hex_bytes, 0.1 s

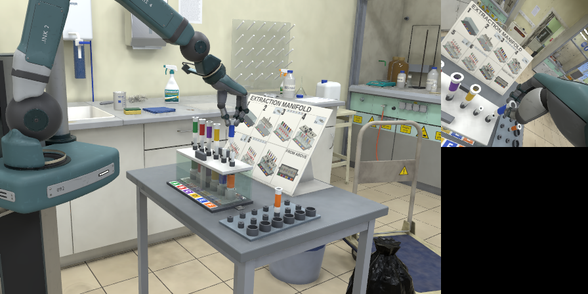R 40 217 1148, 4 100 3, 90 -5 44, 6, tips 16 34 124, 24 57 125, 7 55 125. Base. Camera 464, 1 25 97, 100 -3 0

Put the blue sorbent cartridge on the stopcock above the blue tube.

8627F88487F78057C6FFF800800800800800800800800800800800800
